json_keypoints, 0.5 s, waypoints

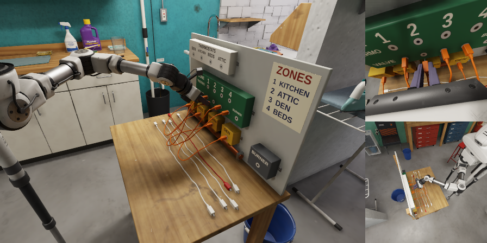R 901 61 209, 76 2 -65, 2 -100 -1, 13. Base. Camera 494 -615 585, 34 78 -52, 91 -40 0
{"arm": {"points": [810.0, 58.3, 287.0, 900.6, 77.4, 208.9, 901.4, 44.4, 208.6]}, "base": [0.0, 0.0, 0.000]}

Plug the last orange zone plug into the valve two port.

{"arm": {"points": [829.9, 58.9, 287.9, 920.7, 71.6, 209.9, 921.1, 51.6, 209.8]}}
